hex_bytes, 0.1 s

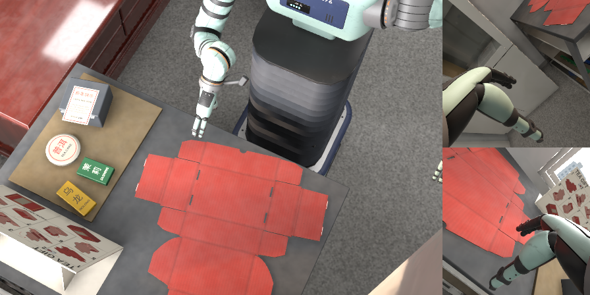R -42 1521 780, 0 100 0, -45 0 -89, 81, tips 13 -10 103, 18 89 104, 3 90 105. L 589 1495 639, 0 100 1, 45 0 89, 81, tips 13 10 103, 18 -89 104, 3 -89 105. Base. Camera 2420, 0 91 42, 100 0 0

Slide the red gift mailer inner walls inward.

7FA7FC7FF8008008000008008008008008008008008008008068047FC800800800000800800800800800800800800800800800800
